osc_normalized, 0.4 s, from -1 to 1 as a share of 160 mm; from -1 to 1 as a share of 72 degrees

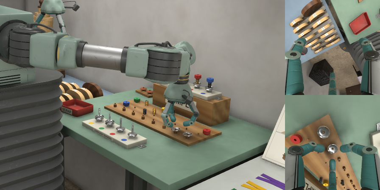R 498 -359 41, 0 0 -100, -57 82 0, 43, tips 0 -30 133, 25 15 133, -26 15 133. L 382 231 260, 0 0 -100, 0 -100 0, 142, tips 0 82 147, 71 -41 147, -71 -41 147. Base. Camera -493 -1268 559, 64 70 -30, 75 -66 4

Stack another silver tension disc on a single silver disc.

[-0.001, 0.009, 0.003, 0.000, 0.000, 0.000, 0.40, 0.000, 0.000, 0.000, 0.000, 0.000, 0.000, 0.000, 0.000, 0.000, 0.000, 0.000, 0.000, 0.000, 0.000, 0.000, -1.00, 0.000, 0.000, 0.000, 0.000, 0.000, 0.000, 0.000, 0.000, 0.000, 0.000, 0.000, 0.000]
